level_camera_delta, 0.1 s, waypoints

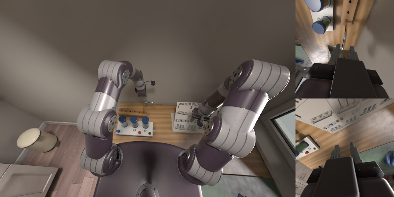R 325 665 296, -1 100 1, 95 1 -32, 34. L -24 646 483, 20 98 -1, 7 0 100, 30. Base. Camera 937, 0 81 59, 100 0 0

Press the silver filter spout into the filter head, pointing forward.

R562489495499501498500 L501508501501500499500 B501500500
